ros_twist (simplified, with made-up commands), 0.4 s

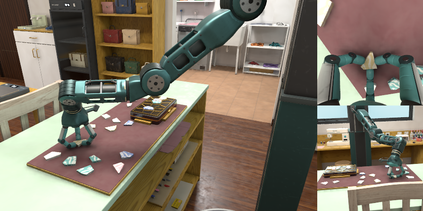R 568 229 11, 0 0 -100, -70 71 0, 26, tips 0 -22 136, 18 10 136, -18 10 136. Base. Camera -40 799 506, 40 -83 -40, -90 -44 0

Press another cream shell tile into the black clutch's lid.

twist: {linear: {x: -0.015, y: -0.053, z: 0.060}, angular: {x: 0.05, y: -0.08, z: -0.67}}
gripper: {position: 0.011}
thumb: {thumb_x: 0.000, thumb_y: 0.000, thumb_z: 0.000}
index: {index_x: 0.000, index_y: 0.000, index_z: 0.000}
middle: {middle_x: 0.000, middle_y: 0.000, middle_z: 0.000}
cmd_vel: {linear: {x: 0.000, y: 0.000}, angular: {z: 0.000}}
